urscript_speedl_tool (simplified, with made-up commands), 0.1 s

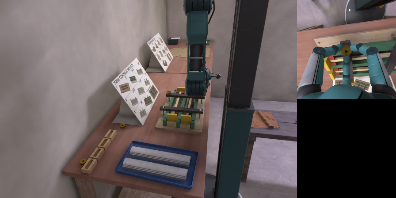R 283 609 1162, 0 100 0, -80 0 -60, 22, tips 0 -20 151, 17 10 151, -16 9 151. Base. Camera 701, -4 47 88, 100 8 0

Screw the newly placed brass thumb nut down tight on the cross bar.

speedl(in_tool([-0.006, -0.003, 0.001, 0.00, -0.01, 1.99]), a=5)
rq_move(243)
set_thumb([0.000, 0.017, -0.013])
set_index([-0.010, -0.008, -0.010])
set_middle([0.013, -0.010, -0.011])
set_base([0.000, 0.000, 0.00])
